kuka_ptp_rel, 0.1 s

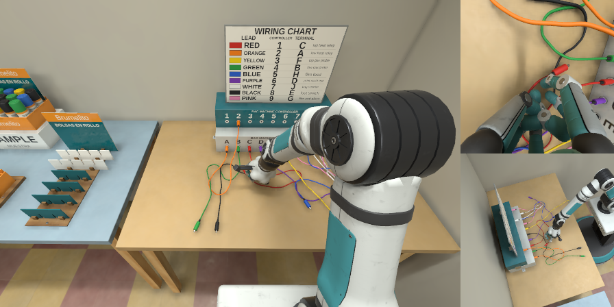R joints -6 19 124 19 18 38, 569 83 866, 33 14 -93, 64 -76 11, 24, tips 0 25 107, 21 -7 146, 13 18 147, 4 -12 124, 23 9 79. Torso joints 608. Base. Head 0 45. Camera 23 187 1557, 71 0 -71, 0 -100 0

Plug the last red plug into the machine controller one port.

PTP_REL {A1 -0.85, A2 0.71, A3 -1.22, A4 -2.40, A5 0.69, A6 4.11}
GRIP(31.3)
